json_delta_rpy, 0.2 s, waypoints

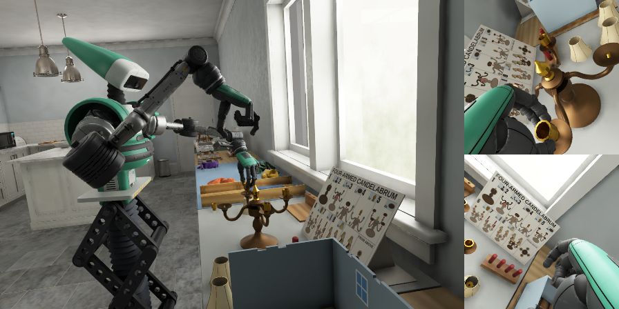R 436 -335 463, -1 0 -100, 98 18 -1, 40, tips 15 9 117, 15 85 118, 6 43 74, -10 40 66, -22 39 59. L 474 94 211, -3 0 -100, -50 87 1, 22, tips 15 -27 124, 24 -64 126, 6 -64 125, -11 -43 56, -22 -42 51. Base. Camera 396 -1133 538, 2 99 -16, 100 -3 -8

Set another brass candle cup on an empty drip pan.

{"right": {"position": {"x": 0.1, "y": -0.2, "z": -0.1}, "thumb": {"thumb_x": -0.1, "thumb_y": -0.1, "thumb_z": 0.0}, "index": {"index_x": 0.0, "index_y": -0.5, "index_z": 0.0}, "middle": {"middle_x": 0.0, "middle_y": 0.5, "middle_z": -0.3}, "ring": {"ring_x": 0.0, "ring_y": 0.2, "ring_z": -0.2}, "little": {"little_x": 0.3, "little_y": 0.0, "little_z": -0.4}}, "left": {"position": {"x": -0.7, "y": 0.5, "z": -3.2}, "grip": 0.07, "thumb": {"thumb_x": 1.0, "thumb_y": -8.8, "thumb_z": -2.0}, "index": {"index_x": -1.0, "index_y": 5.3, "index_z": -1.2}, "middle": {"middle_x": 0.0, "middle_y": 3.6, "middle_z": -1.1}, "ring": {"ring_x": -0.2, "ring_y": -0.1, "ring_z": -0.2}, "little": {"little_x": 0.4, "little_y": 0.0, "little_z": -0.1}}}
